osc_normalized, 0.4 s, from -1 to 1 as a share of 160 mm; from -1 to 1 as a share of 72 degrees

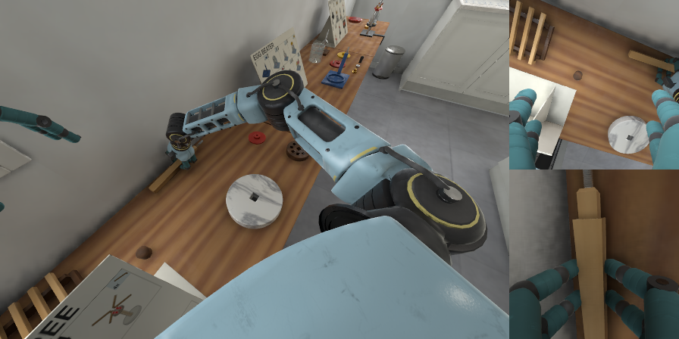R 626 -38 20, 36 17 -92, -83 -39 -40, 19, tips 19 -19 130, 19 16 131, -19 18 130, -19 -17 131. L 441 161 343, 0 0 -100, 71 -71 0, 112, tips 19 66 131, 19 -66 131, -19 -66 131, -19 66 131. Base. Camera 114 -40 550, 48 -33 -81, -56 -83 0

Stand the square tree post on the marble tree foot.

[-0.003, 0.001, 0.126, 0.003, 0.008, -0.013, 0.96, 0.000, 0.048, -0.039, 0.000, -0.063, -0.088, 0.000, -0.068, -0.083, 0.000, 0.064, -0.075, 0.000, 0.000, 0.000, 0.000, 0.000, 0.000, -1.00, 0.000, 0.000, 0.000, 0.000, 0.000, 0.000, 0.000, 0.000, 0.000, 0.000, 0.000, 0.000, 0.000, 0.000, 0.000]
